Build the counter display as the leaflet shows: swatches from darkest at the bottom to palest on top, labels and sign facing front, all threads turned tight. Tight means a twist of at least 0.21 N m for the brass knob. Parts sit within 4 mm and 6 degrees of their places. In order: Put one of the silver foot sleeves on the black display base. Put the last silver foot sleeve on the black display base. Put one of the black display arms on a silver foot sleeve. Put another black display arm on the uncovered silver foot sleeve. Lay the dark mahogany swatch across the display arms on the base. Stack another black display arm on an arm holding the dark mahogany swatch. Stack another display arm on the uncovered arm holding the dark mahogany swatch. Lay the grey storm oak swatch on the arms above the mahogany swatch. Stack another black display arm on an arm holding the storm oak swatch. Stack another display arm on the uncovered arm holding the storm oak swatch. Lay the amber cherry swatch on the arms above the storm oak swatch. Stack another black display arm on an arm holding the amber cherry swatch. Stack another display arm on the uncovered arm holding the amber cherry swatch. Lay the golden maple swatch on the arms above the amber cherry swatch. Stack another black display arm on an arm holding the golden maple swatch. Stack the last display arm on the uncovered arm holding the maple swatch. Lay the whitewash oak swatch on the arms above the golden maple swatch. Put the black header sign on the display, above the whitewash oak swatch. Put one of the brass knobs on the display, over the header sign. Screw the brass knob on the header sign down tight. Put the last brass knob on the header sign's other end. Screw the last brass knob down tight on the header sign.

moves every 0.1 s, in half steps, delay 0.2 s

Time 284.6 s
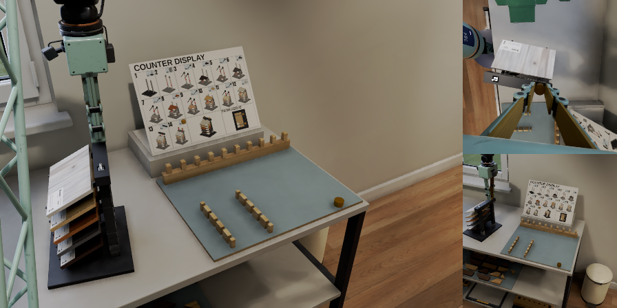C532 R421629478499600500466500594028e432488375

R500500500498528499500
R500500500498528499500
R500500500500528500500
R500500500500528500500
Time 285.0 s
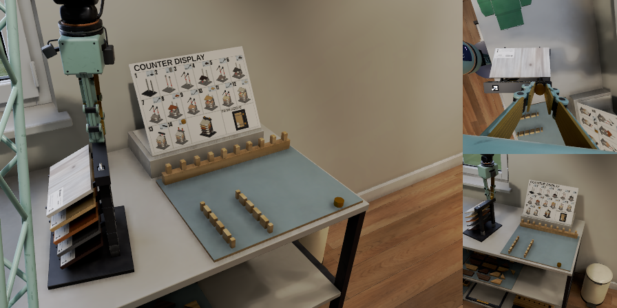C532 R421629478499600500486500599028e432488375

R500500500500528500500
R500500500500528500500
R500500500498528499500
R500500500498528499500
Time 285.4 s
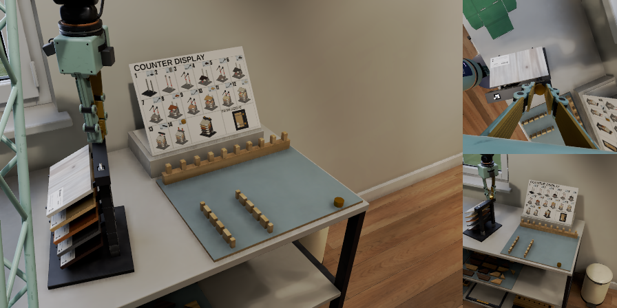C532 R421629478499600500507500600028e432488375

R500500500500528500500
R500500500500528500500
R500500500500528500500
R500500500500532500500
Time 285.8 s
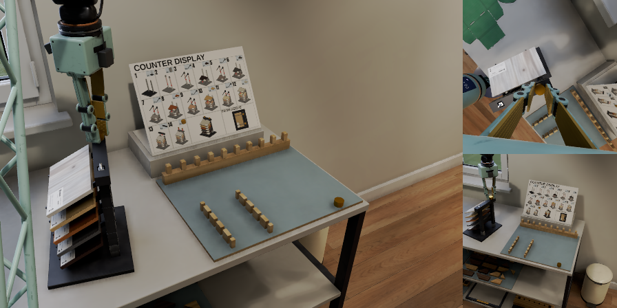C532 R421629478500600500527500596028e432488375

R500500500500550500500
R500500500500570500500
R500500500500574500500
R500500500500556500500
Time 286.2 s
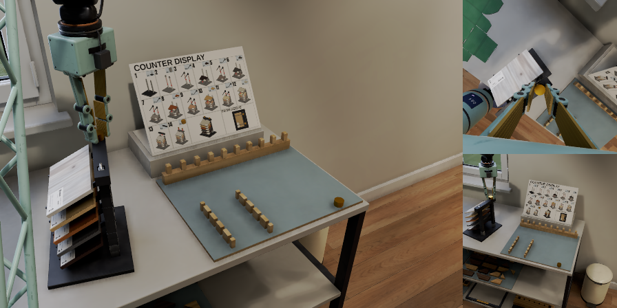C532 R421629478500600500552500586028e432488375

R500500500500536500500
R500500500500528500500
R500500500498528499500
R500500500498528499500
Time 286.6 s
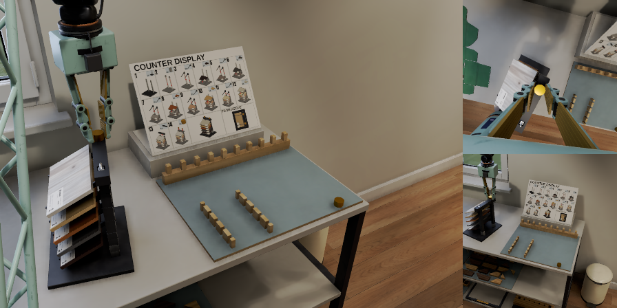C532 R421629478500600500582500557028e432488375

R500500500500528500500
R500500500502528501500
R500500500500534500500
R500500500500556500500
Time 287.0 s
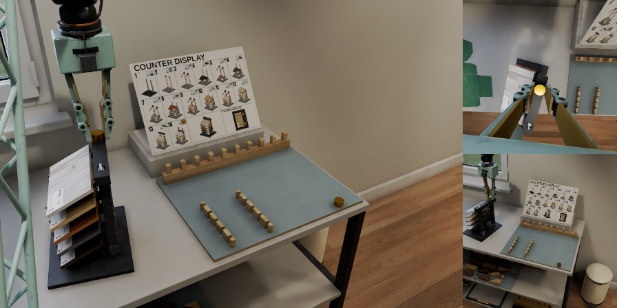C532 R421629478500600499592500539028e432488375

R500500500500574500500
R500500500500582500500
R500500500500584500500
R500500500500584500500
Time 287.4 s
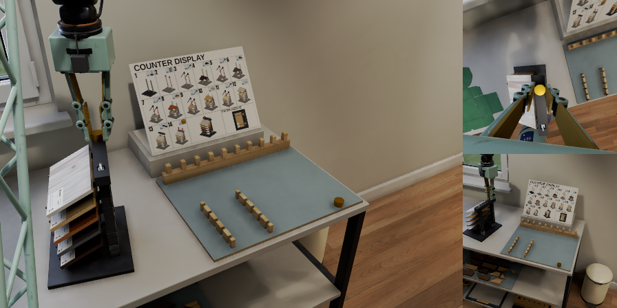C532 R421629478500600500600500502028e432488375

R500500500500566500500
R500500500500544500500
R500500500500530500500
R500500500500528500500
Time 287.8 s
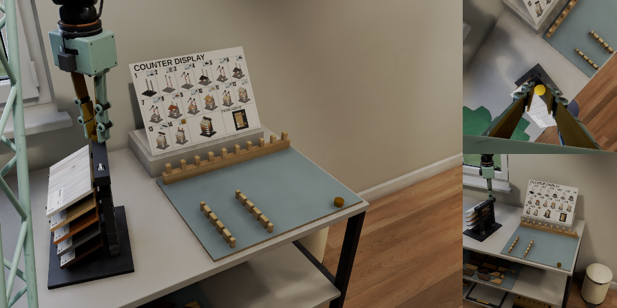C532 R421629478500600500585500448028e432488375

R500500500500528500500
R500500500500528500500
R500500500500528500500
R500500500500528500500
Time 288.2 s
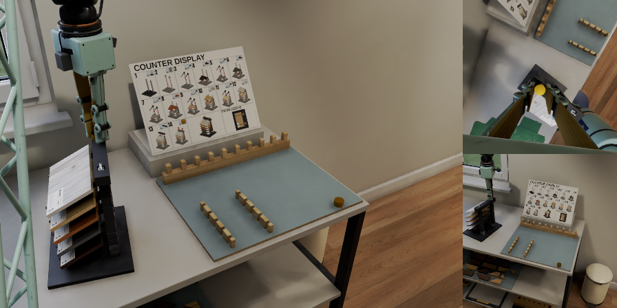C532 R421629478500600500572500431028e432488375

R500500500500544500500
R500500500497566500500
R500500500497582500500
R500500500500586500500
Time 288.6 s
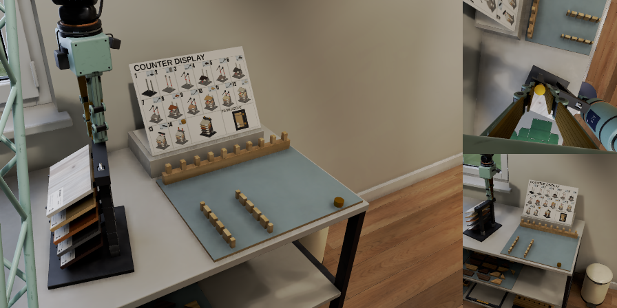C532 R421629478500600500553500415028e432488375

R500500500501584498500
R500500500498574499500
R500500500500554500500
R500500500500536500500
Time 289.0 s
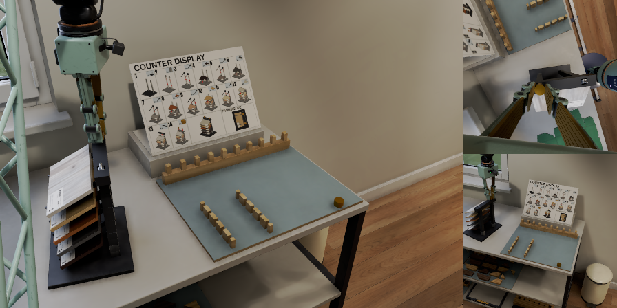C532 R421629478500600500495500400028e432488375

R500500500500530500500
R500500500500528500500
R500500500500528500500
R500500500500528500500
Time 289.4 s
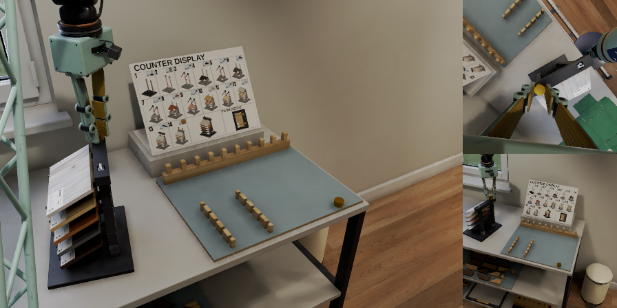C532 R421629478500600500464500407028e432488375

R500500500500528500500
R500500500500528500500
R500500500500528500500
R500500500500528500500
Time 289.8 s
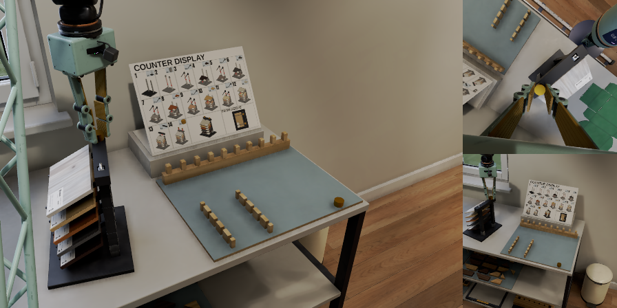C532 R421629478500600500446500416028e432488375

R500500500500528500500
R500500500500528500500
R500500500500528500500
R500500500500528500500
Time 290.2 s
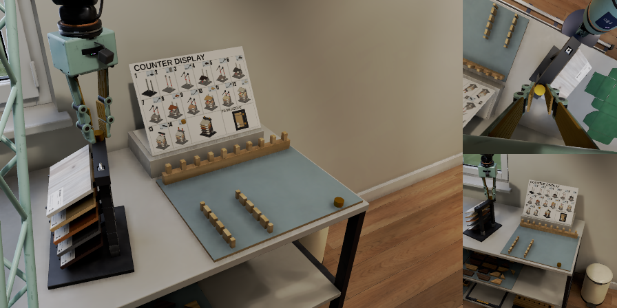C532 R421629478500600500430500429028e432488375

R500500500500528500500
R500500500500530500500
R500500500500540500500
R500500500500540500510
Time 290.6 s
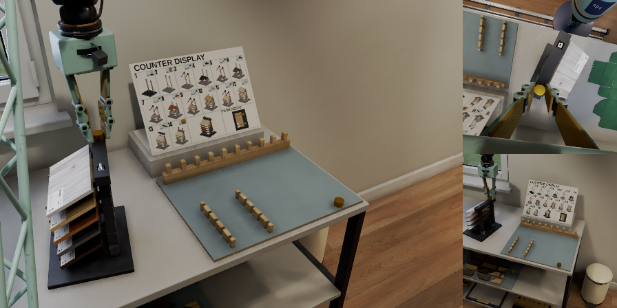C532 R421629478500600500417500445028e432488375

R500500500500506500508
R500500500500464500500
R500500500500432500500
R500500500500420500500
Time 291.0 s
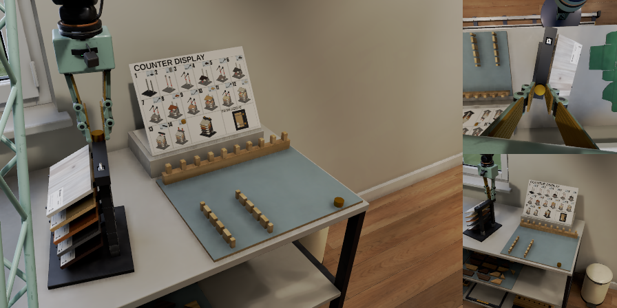C532 R421629478500600500407500463029e432488375

R500500500500416500500
R500500500500416500500
R500500500500414500500
R500500500500414500500
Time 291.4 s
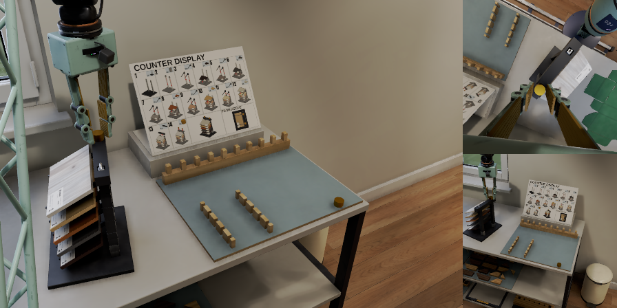C532 R421629478500600500439500420037e432488375

R500500500500416500500
R500500500500416500500
R500500500499416502500
R500500500499416502500
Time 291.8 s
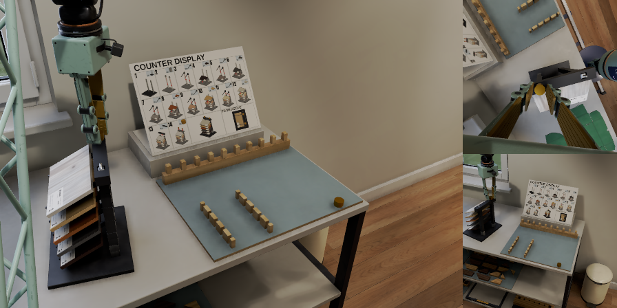C532 R421629478500600500497500400037e432488375

R502502501500424500500
R500500500500446500500
R500500500500464500500
R500500500500472500500
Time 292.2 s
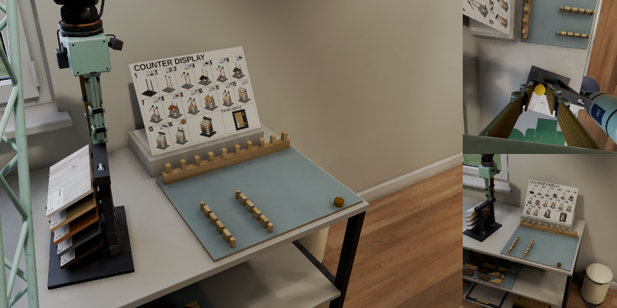C532 R421629478500600499554500416037e432488375

R500500500500472500500
R500500500500472500500
R500500500500474500500
R500500500500474500500
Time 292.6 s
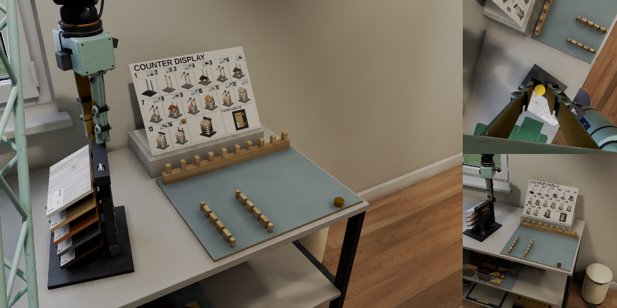C532 R421629478500600499573500431037e432488375

R500500500500466500500
R500500500502444501500
R500500500502426501500
R500500500500428500500
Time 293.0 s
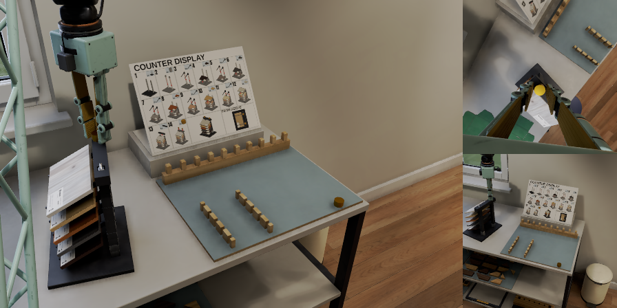C532 R421629478500600499586500449037e432488375

R500500500500450500500
R500500500500466500500
R501500498500472500500
R500500500500472500500
